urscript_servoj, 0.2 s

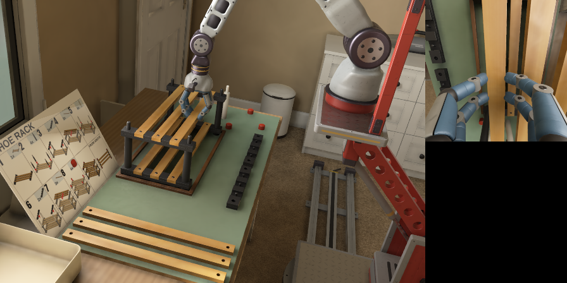R joints -9 45 113 0 22 9, 669 80 188, 0 0 -100, 100 0 0, 24, tips 18 -20 146, 18 20 146, -18 20 146, -18 -20 146. Torso joints 573. Base. Camera 327 1425 855, 17 -86 -49, -96 -25 11
servoj([-0.1586, 0.7891, 1.9760, 0.0060, 0.3776, 0.1507])
rq_move(206)
set_thumb([0.018, -0.020, 0.146])
set_index([0.018, 0.020, 0.146])
set_middle([-0.018, 0.020, 0.146])
set_ring([-0.018, -0.020, 0.146])
set_torso([0.573])
set_base([0.000, 0.000, 0.0000])

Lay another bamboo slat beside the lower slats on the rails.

servoj([-0.1585, 0.7881, 1.9758, 0.0068, 0.3794, 0.1499])
rq_move(231)
set_index([0.018, 0.021, 0.147])
set_middle([-0.018, 0.021, 0.147])
set_ring([-0.018, -0.019, 0.145])
